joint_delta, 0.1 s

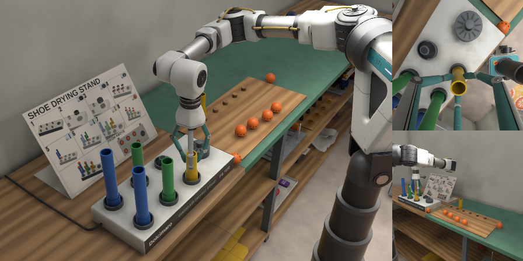R joints 74 47 -81 102 -101 89 90, 476 -157 953, -1 1 -100, -81 59 1, 26, tips 0 -17 199, 18 10 199, -18 10 199. Torso joints 440. Base. Camera 578 773 1742, -10 -80 -58, -99 12 1

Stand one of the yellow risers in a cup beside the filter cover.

R500500500500500500500496t500499500i501500500m499500500 B500500500
